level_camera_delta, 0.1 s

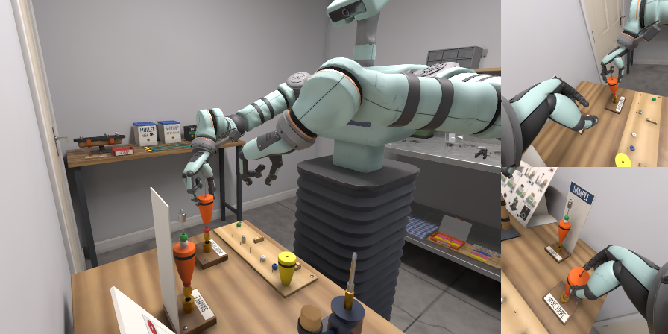R -109 249 581, 28 93 -21, -65 2 -76, 19, tips 13 16 105, 12 59 106, 5 37 54. L 16 158 455, 0 91 42, 100 0 0, 12, tips 13 -22 104, 12 -56 105, 5 -36 62. Base. Camera 407, 0 28 96, 100 -1 0

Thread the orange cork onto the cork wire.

R500508500500500500485t500508499i502493499m500500501 L500500500500500500501t500501500i500500500m500500500 B500500500
